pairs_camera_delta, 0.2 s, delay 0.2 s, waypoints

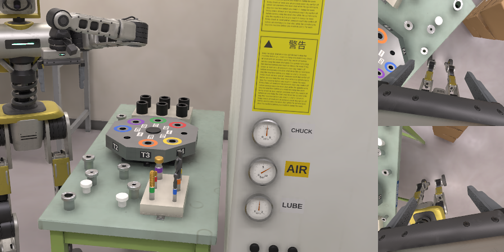R -693 -201 1472, -4 93 36, -91 11 -40, 110. L -400 -126 1510, -5 93 36, -91 11 -41, 110. Base. Camera 767, 5 -93 -36

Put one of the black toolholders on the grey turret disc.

R: position x=+0 y=+0 z=+0 | L: position x=+0 y=+1 z=+0 rotation rx=+0.1 ry=+0.0 rz=+0.0 | base forward=+35 left=+5 turn_left=+13.6
